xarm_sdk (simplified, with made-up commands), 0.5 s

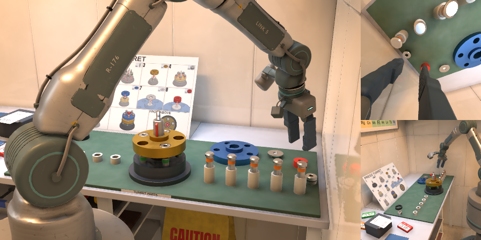R 632 -272 133, 33 -4 -94, 47 87 13, 40. Base. Camera -405 -563 556, 80 50 -34, 53 -85 -1
arm.set_servo_cartesian([631.5, -271.5, 133.0, 172.2, 17.5, 149.4])
arm.set_gripper_position(381)
base.move(0.0, 0.0, 0.0)

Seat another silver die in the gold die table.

arm.set_servo_cartesian([642.1, -306.1, 67.0, 172.3, 17.5, 144.5])
base.move(0.1, 0.0, 0.0)
